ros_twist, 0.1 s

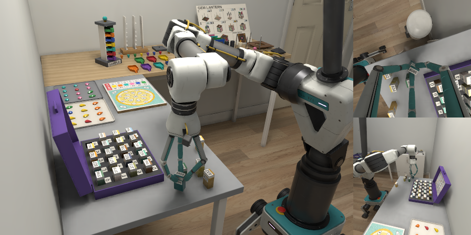R 635 0 62, 0 0 -100, 60 -80 -1, 18, tips 0 -14 198, 15 8 199, -13 7 199. Base. Camera 947 534 594, -42 -76 -49, -88 47 3

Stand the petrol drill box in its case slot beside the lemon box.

twist: {linear: {x: 0.039, y: -0.063, z: 0.151}, angular: {x: 0.02, y: -0.01, z: 0.82}}
gripper: {position: 0.003}
thumb: {thumb_x: 0.000, thumb_y: 0.000, thumb_z: 0.000}
index: {index_x: 0.000, index_y: 0.000, index_z: 0.000}
middle: {middle_x: 0.000, middle_y: 0.000, middle_z: 0.000}
cmd_vel: {linear: {x: 0.000, y: 0.000}, angular: {z: 0.00}}
